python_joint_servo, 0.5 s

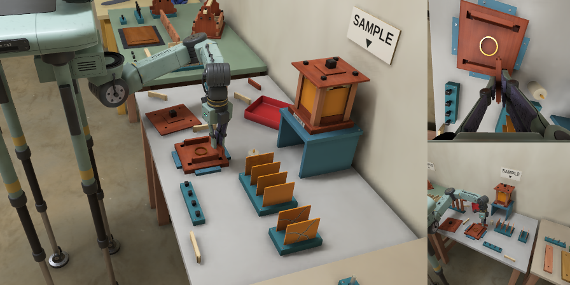R joints -19 101 74 117 -106 -98 -25, 536 -276 96, 1 -1 -100, 97 23 0, 9. Torso joints 583. Base. Camera 204 -1265 859, 25 77 -59, 95 -30 2
arm.servo_j([-0.326, 1.759, 1.299, 2.044, -1.858, -1.714, -0.430])
arm.gripper.move(0.009)
torso.move(0.583)
base.move(0.000, 0.000, 0.000)

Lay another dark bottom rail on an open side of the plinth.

arm.servo_j([-0.500, 1.725, 1.343, 2.143, -1.824, -1.673, -0.105])
arm.gripper.move(0.000)
